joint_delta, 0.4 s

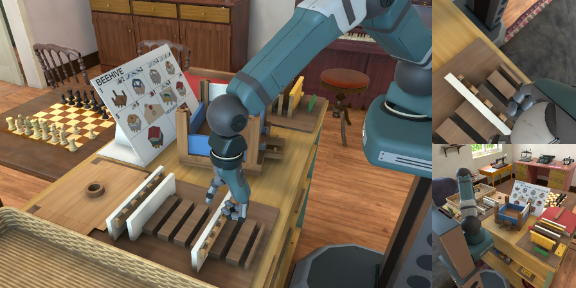R joints -54 46 81 53 -128, 430 455 106, 60 2 -80, -80 -3 -60, 20, tips 15 35 124, 23 69 96, 5 71 101. Torso joints 634. Base. Camera 192 964 611, 35 -77 -53, -91 -42 0

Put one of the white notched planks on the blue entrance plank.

R498537505457502501t500500500i500500500m500500500 B500500500
